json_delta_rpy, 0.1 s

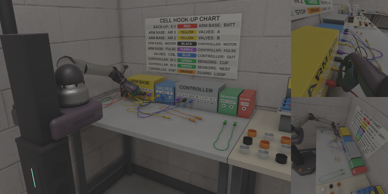R 717 143 45, 53 -2 -85, -10 -99 -4, 0, tips 16 39 106, 18 59 108, 7 45 63, -10 44 56, -22 42 51. Base. Camera -541 -782 509, 79 54 -29, 56 -83 -4

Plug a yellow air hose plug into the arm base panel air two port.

{"base": {"forward": 0.4, "left": 0.1, "turn_left": 0.0}}
